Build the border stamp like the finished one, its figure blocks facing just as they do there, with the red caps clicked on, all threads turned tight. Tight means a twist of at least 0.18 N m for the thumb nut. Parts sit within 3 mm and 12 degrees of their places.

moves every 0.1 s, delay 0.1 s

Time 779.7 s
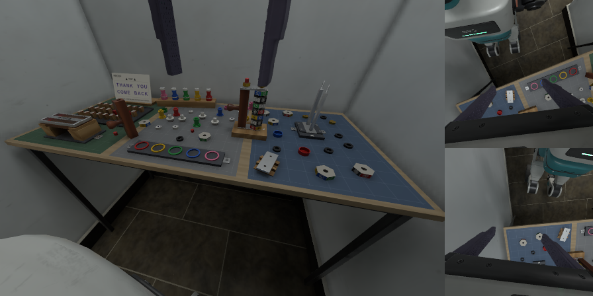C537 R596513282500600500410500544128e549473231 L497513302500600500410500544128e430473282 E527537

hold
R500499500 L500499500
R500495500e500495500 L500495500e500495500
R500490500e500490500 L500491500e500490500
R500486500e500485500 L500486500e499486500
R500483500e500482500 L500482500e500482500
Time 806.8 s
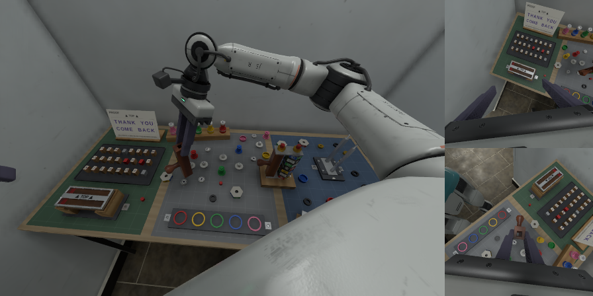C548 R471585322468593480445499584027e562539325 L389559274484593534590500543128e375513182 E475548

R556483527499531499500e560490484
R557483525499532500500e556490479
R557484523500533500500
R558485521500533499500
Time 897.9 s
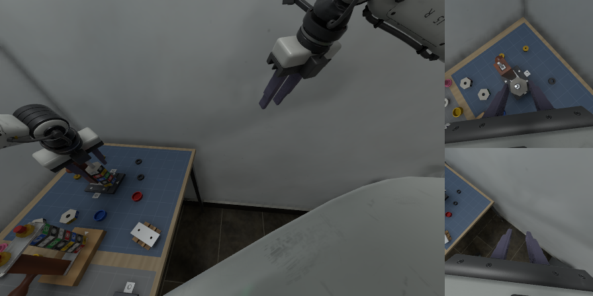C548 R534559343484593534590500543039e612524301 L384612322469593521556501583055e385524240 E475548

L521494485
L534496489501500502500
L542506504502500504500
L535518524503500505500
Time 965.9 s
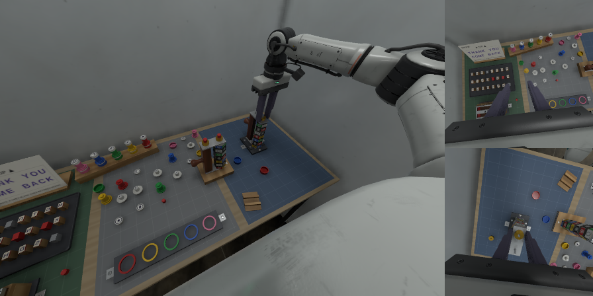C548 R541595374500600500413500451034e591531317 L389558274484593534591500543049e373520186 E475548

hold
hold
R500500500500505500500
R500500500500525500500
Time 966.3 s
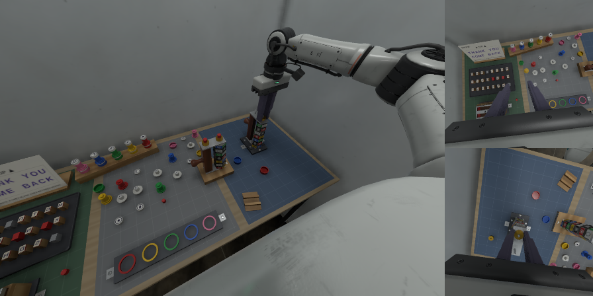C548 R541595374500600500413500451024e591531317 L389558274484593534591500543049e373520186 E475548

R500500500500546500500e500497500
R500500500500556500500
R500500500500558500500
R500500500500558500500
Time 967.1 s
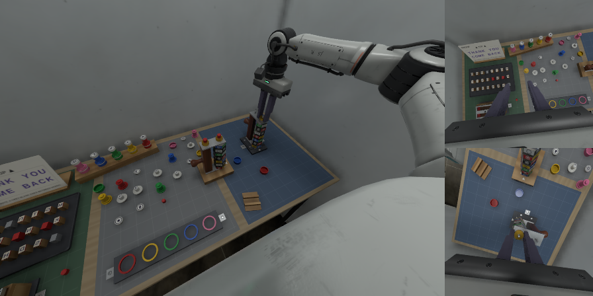C548 R542595373499600500452500587024e591529317 L389558274484593534590500543049e372520186 E475548

R499500501500558500500
R499500501500558500500
R499500501500558500500
R499500501500558500500
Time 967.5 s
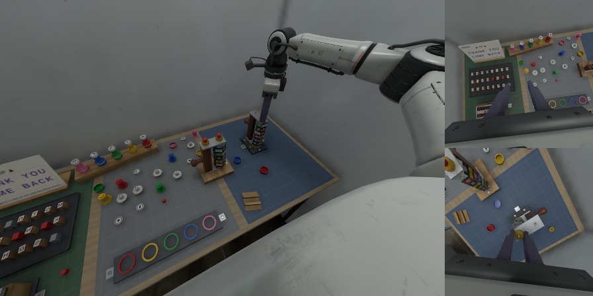C548 R542595373500600500537500593024e591529317 L389558274484593534591500543049e372520186 E475548

R499500502500558500500
R499500502500558500500e498496501
R499500502500558500500
R499500502500558500500
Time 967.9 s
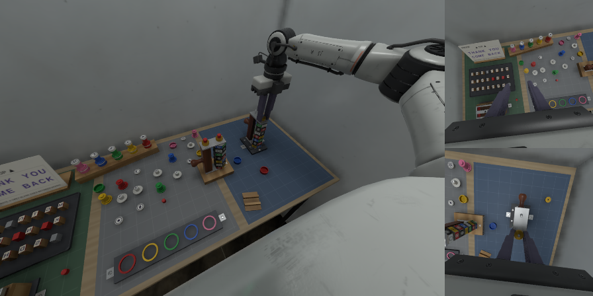C548 R542596373500600499595500530024e591529317 L389558274484593534591500542049e372520186 E475548

R500500502501558500500
R500500502501558499500
R500500502500558499500
R500500502500558499500e498495500
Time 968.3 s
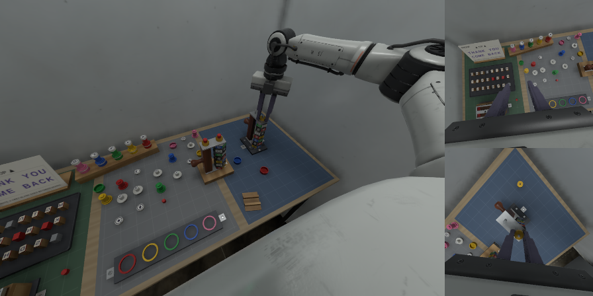C548 R541596373499600500583500445024e591529317 L389559274484593534591500543049e372520186 E475548

R500500502500558499500
R501500502500558499500
R501500502500558499500
R501500501500558499500
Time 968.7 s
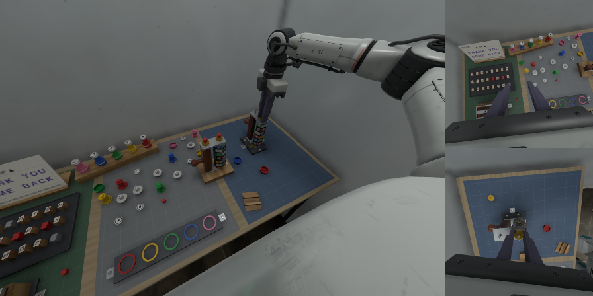C548 R541595373499600500510500401024e591528317 L389558274484593534591500543049e373520186 E475548

R501500501500554499500
R501500501500533500500
R501500501500511500500
hold
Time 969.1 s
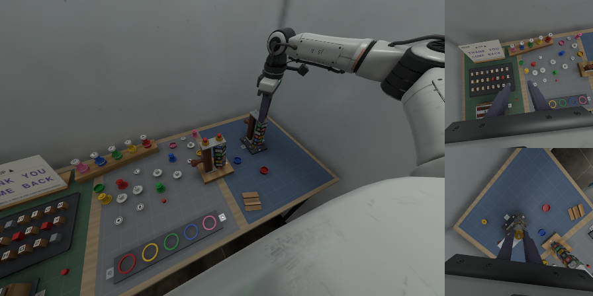C548 R541595373499600500450499413024e591528317 L389558274484593534591500543049e373520186 E475548

hold
R501500501500500500510
hold
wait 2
R500500500500486500500
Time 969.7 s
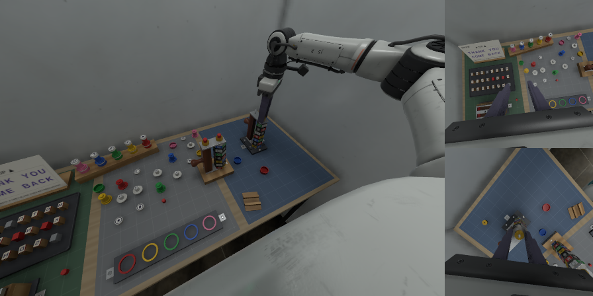C548 R542595374499600500449500414034e591528317 L389558274484593534591500543049e373520186 E475548

R499500499500463500500
R500500499500448500500
R500500500500443500500e500499500
R500500500500442500500
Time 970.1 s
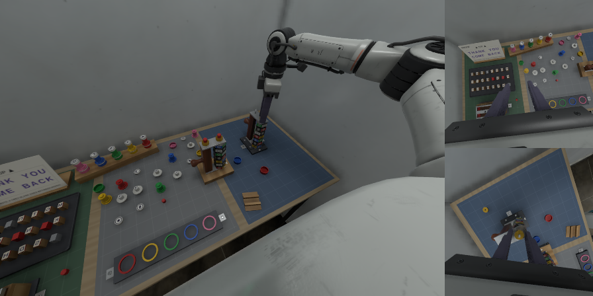C548 R541595373500600500495500400034e591528317 L389558274484593534591500543049e373520186 E475548

R500500500500442500500
R500501500500442500500
R500500500500442500500
R500500500500442501500
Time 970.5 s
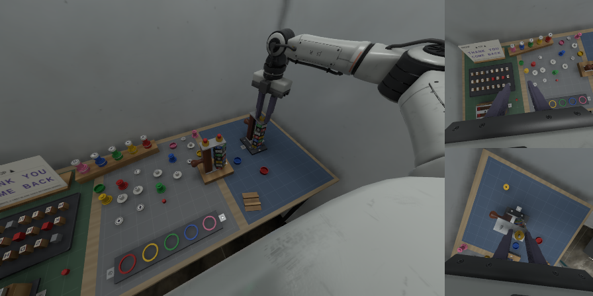C548 R541596374500600500574500433034e591529317 L389559274484593534591500542049e373520186 E475548

R500500500500442501500e501497499
R500500500500442500500
R499499500500442500500
R500500501500443501500
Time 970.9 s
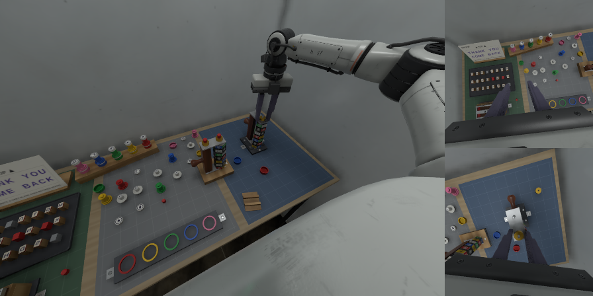C548 R541596373500600500599500516034e591529317 L389559274484593534590500543049e372520186 E475548

R501500500500443501500
R501500500500442500500
R500500500500442500500
R499500500500442500500
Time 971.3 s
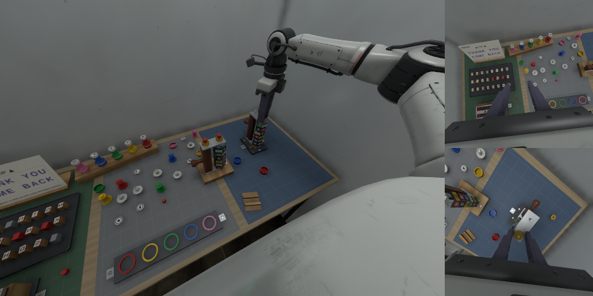C548 R541596374500600500551500586034e591530317 L389558274484593534591500543049e372520186 E475548

R500500500500442500500e501498499
R500500500500442500500
R500500500500442501500
R500501500500442500500
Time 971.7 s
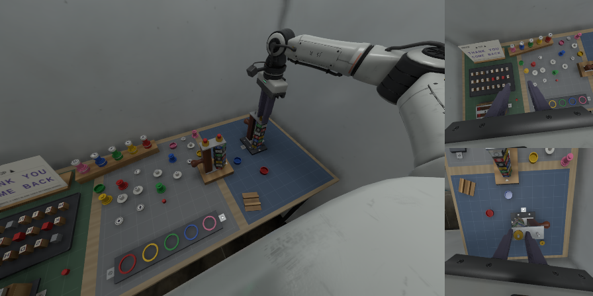C548 R541596374500600500465500594034e591530317 L389559274484593534591500542049e372520186 E475548

R500500500500443500500
R500500500499443500500
R500500500500442500500
R500500500500442500500e500499500
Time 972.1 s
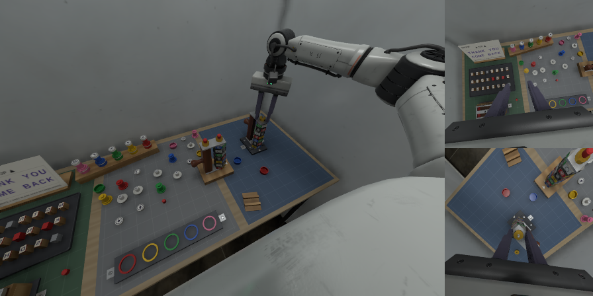C548 R541596374500600500406500533034e591531317 L389559274484593534591500543049e372520186 E475548

R500500500500442500500
R500500500500455500500
R500501500500479500500
R500500500
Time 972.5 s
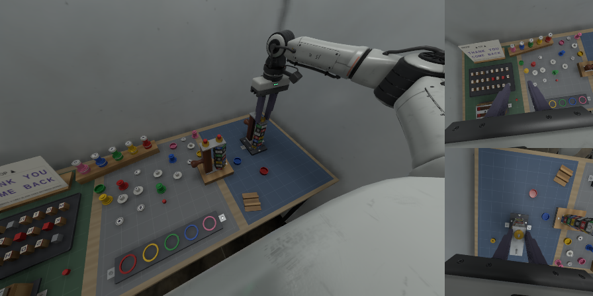C548 R541597374500600500411500454034e591532317 L389560274484593534591500543049e372521185 E475548

hold
hold
R500500500500500500466
hold
hold
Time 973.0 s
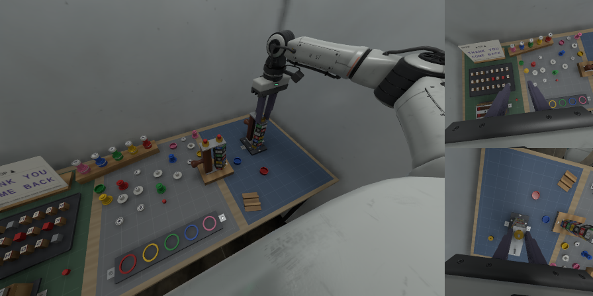C548 R541597373500600500413500450034e591532317 L389560274484593534591500543049e372521185 E475548

hold
hold
hold
R500500500500513500500
R500500500500537500500
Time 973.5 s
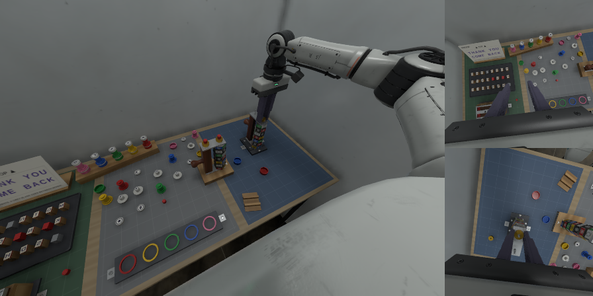C548 R541597374500600500412500453024e591532317 L389560274484593534591500543049e372521185 E475548

R500500500500553500500e499495500
R500500500500557500500
R500500500500558500500
R500500500500558500500
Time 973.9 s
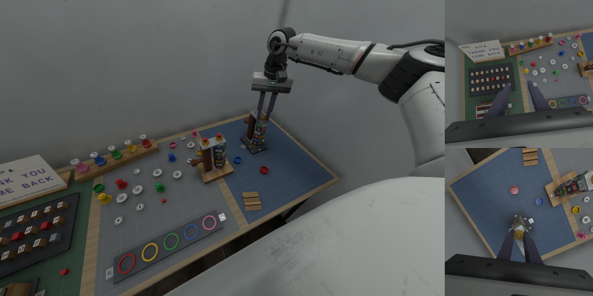C548 R542595374499600500404499529024e591529317 L389558274484593534590500543049e373520186 E475548

R499500500500557499500
R499500500500558499500
R499500500500558500500
R499500501500558500500
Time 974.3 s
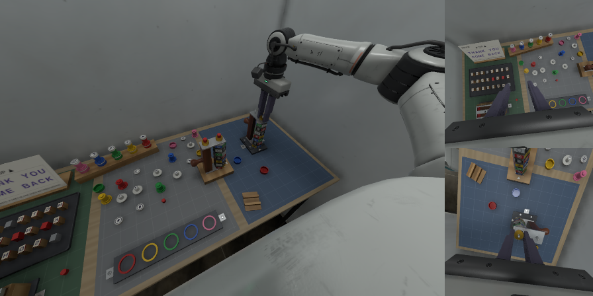C548 R542595373500600500462500592024e591530317 L389558274484593534591500543049e372520186 E475548

R499500501500558500500e499496500
R499500501500558500500
R499500501500558500500
R499500502500558500500
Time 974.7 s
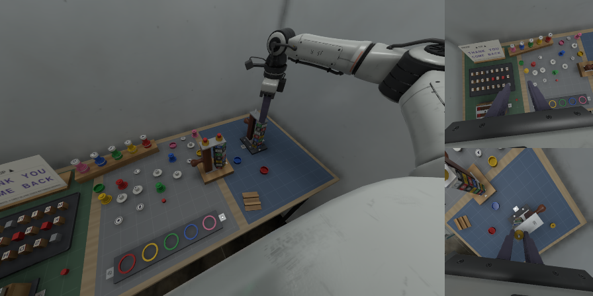C548 R542596373500600499547500588024e591529317 L389558274484593534591500543049e372520186 E475548

R499500502501558500500
R499500502501558500500
R499500502501558500500
R499500502501558499500e499495500
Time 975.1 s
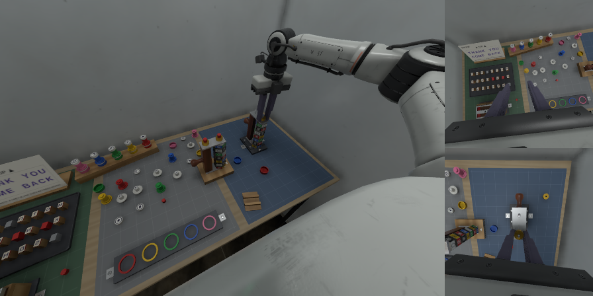C548 R541596373500600499598501519024e591529317 L389558274484593534591500543049e372520186 E475548

R500500502501558499500
R500500502501558499500
R500500502500558499500
R500500502500558499500
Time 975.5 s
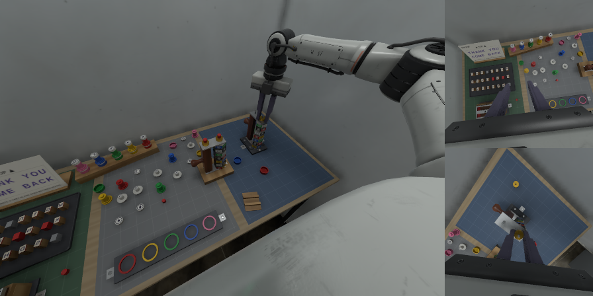C548 R541596373500600500577500436024e591529317 L389559274484593534591500543049e373520186 E475548

R500500502500558499500
R501500502500557499500
R501500502500558499500e499497500
R501500501500558499500
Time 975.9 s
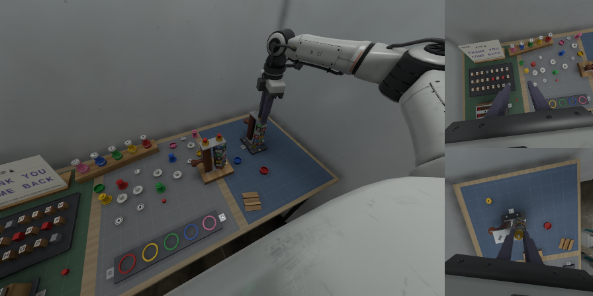C548 R541596373499600500500500400024e591529317 L389559274484593534591500543049e373520186 E475548

R501500501500545499500
R501500501500521500500
R501500501500505500500
hold
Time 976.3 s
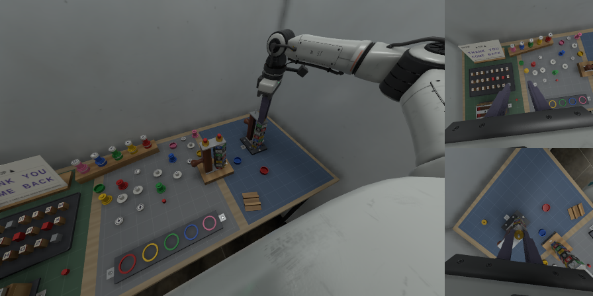C548 R541596373500600500450499413024e591528317 L389559274484593534591500543049e373520186 E475548

hold
R501500501500500500510
hold
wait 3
R500500500
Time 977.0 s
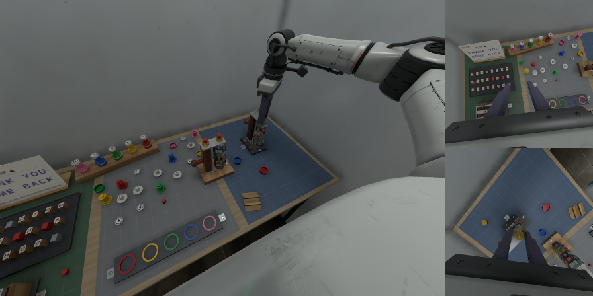C548 R541596374500600500450499414034e591528317 L389559274484593534591500543049e372520186 E475548

R499500499500486500500
R500500499500463500500
R500500500500448500500
R500500500500443500500e499497500
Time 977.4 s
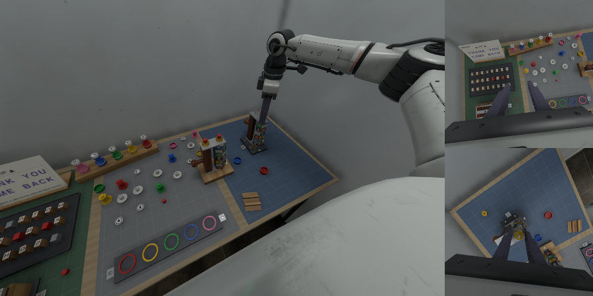C548 R541596373500600500484500401034e591529317 L389559274484593534591500543049e373520186 E475548

R500500500500442500500
R500499500500442501500
R500500500500442501500
R501500500500442500500
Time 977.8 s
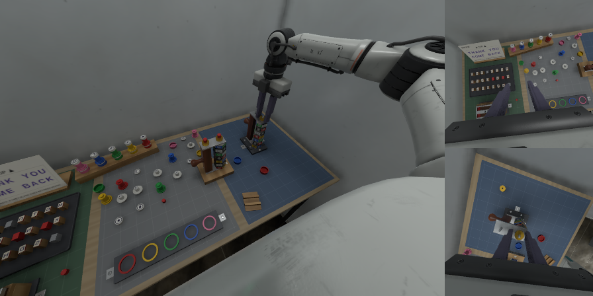C548 R541596374499600499567500425034e591528317 L389558274484593534591500543049e373520186 E475548

R500500500500442500500
R499500500500442500500
R500500500500442500500
R500500500500442501500e501497499
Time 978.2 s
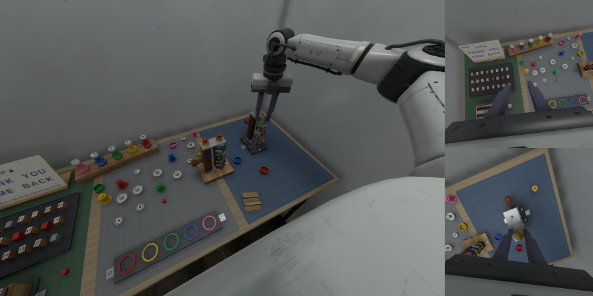C548 R541596373500600499600500505034e591529317 L389558274484593534591500543049e373520186 E475548

R500500500500443501500
R500499500500443501500
R500500500500442500500
R500501501500442500500
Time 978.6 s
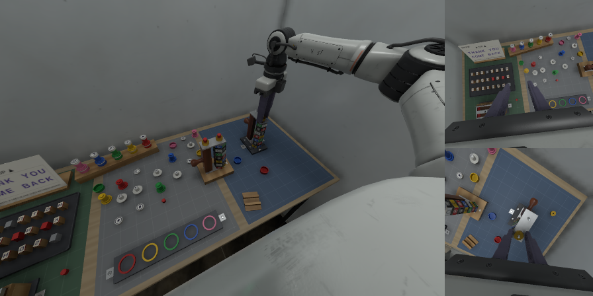C548 R541595373500600500560501580034e591529317 L389558274484593534591500543049e373520186 E475548

R500500500500442500500
R500500500500442501500
R500500500500442501500e501500500
R500500500500443500500
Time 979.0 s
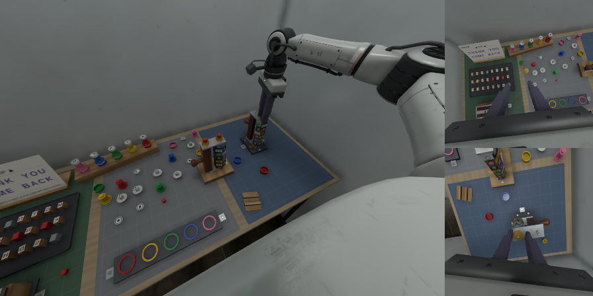C548 R541596374499600500476500597034e591530317 L389558274484593534591500542049e373520186 E475548

R500500500500442500500
R500500500500442500500
R500499500500442500500
R500500500500442500500e499497500
